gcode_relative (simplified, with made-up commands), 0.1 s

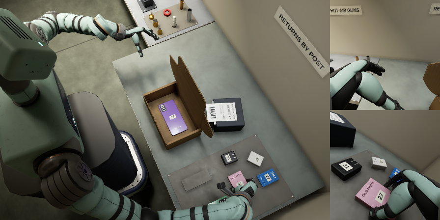R 544 -421 18, 0 29 -96, 100 1 0, 35, tips 13 6 105, 13 70 106, 5 37 58. L 442 199 159, 35 -61 -71, -87 -50 0, 81, tips 13 10 103, 18 -89 104, 3 -89 105. Base. Camera 270 -419 1019, 13 36 -92, 91 -40 -3

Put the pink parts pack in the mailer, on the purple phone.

T1 G91 G1 X-1.9 Y0.8 Z13.4 A0.1 B0.1 C0.4 S19.7
